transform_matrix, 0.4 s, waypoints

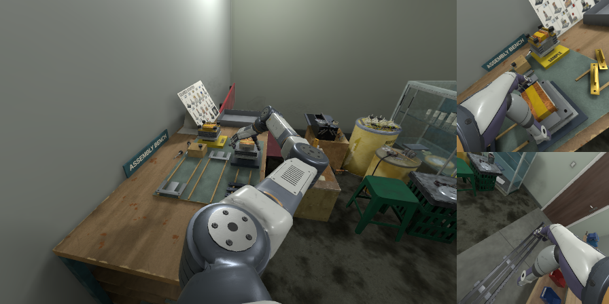R 625 1 275, 0 0 -100, 100 0 0, 96, tips 15 -12 123, 21 106 124, 4 106 125, -13 107 122, -28 104 102. L 240 882 96, 3 17 -99, 88 -47 -6, 96, tips 17 22 118, 21 -108 123, 4 -96 124, -13 -93 122, -28 -110 99. Base. Head 83 31. Camera 61 90 557, 10 85 -52, 99 -12 0
right matrix: 0.000 1.000 -0.001 0.625 1.000 0.000 0.000 0.001 0.000 -0.001 -1.000 0.275; gripper: 0.096; thumb: 0.015 -0.012 0.123; index: 0.021 0.106 0.124; middle: 0.004 0.106 0.125; ring: -0.013 0.107 0.122; little: -0.028 0.104 0.102
left matrix: 0.478 0.878 0.026 0.240 0.864 -0.475 0.169 0.882 0.161 -0.059 -0.985 0.096; gripper: 0.096; thumb: 0.017 0.022 0.118; index: 0.021 -0.108 0.123; middle: 0.004 -0.096 0.124; ring: -0.013 -0.093 0.122; little: -0.028 -0.110 0.099
base: 0.000 0.000 0.000
head: 1.450 0.549

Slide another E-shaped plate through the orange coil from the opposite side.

left matrix: 0.478 0.878 0.027 0.243 0.863 -0.476 0.171 0.887 0.163 -0.058 -0.985 0.094; gripper: 0.094; thumb: 0.015 0.018 0.120; index: 0.021 -0.111 0.121; middle: 0.004 -0.091 0.124; ring: -0.012 -0.089 0.123
